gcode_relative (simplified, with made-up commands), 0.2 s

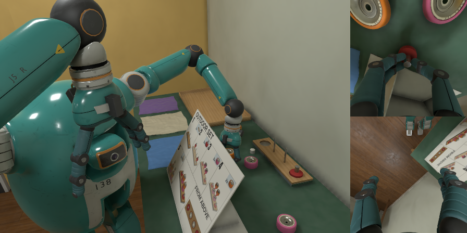R 347 -133 412, 0 1 -100, 0 100 1, 126, tips 0 -75 146, 12 74 147, -12 74 147. L 321 413 40, -3 -18 -98, 97 -26 1, 11, tips 0 14 145, 12 -14 147, -12 -15 146. Base. Camera 663 -354 667, -55 72 -43, 82 57 -9

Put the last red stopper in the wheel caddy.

T2 G91 G1 X0.0 Y0.0 Z0.0 A0.0 B0.0 C0.0 S3.0
T2 M100 (thumb) 0.0 -2.8 0.0
T2 M100 (index) 0.0 2.4 0.1
T2 M100 (middle) 0.0 1.1 0.0
